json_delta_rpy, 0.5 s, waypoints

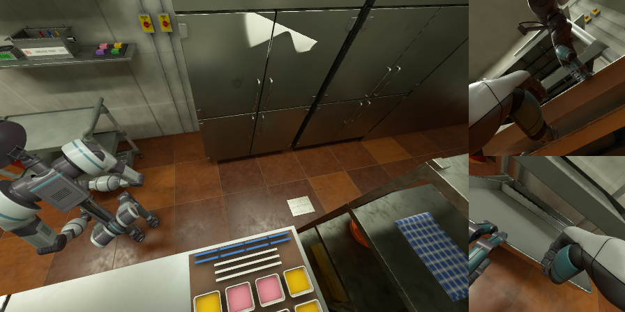R 505 -2 364, -6 3 -100, 86 -51 -7, 1, tips 21 49 152, 29 70 155, 5 70 155. L 550 129 336, 80 -49 -36, -30 19 -93, 78, tips 21 -8 153, 30 -107 155, 6 -107 155. Base. Camera -967 -347 1941, 35 -45 -82, -77 -64 3

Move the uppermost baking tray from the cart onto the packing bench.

{"right": {"position": {"x": 0.0, "y": 0.0, "z": 1.3}, "rotation": {"roll": 0.0, "pitch": 0.1, "yaw": 0.0}, "grip": 0.00, "thumb": {"thumb_x": 5.4, "thumb_y": 37.3, "thumb_z": -19.0}, "index": {"index_x": -0.7, "index_y": -30.6, "index_z": -15.1}, "middle": {"middle_x": 1.7, "middle_y": -14.7, "middle_z": -7.8}}, "left": {"position": {"x": 85.7, "y": -51.2, "z": -10.9}, "rotation": {"roll": 0.1, "pitch": 0.0, "yaw": -0.4}, "thumb": {"thumb_x": 0.0, "thumb_y": -0.3, "thumb_z": 0.0}, "index": {"index_x": 0.1, "index_y": 0.5, "index_z": -0.1}, "middle": {"middle_x": 0.0, "middle_y": 0.3, "middle_z": -0.2}}, "base": {"forward": 0.0, "left": -0.1, "turn_left": 0.0}}
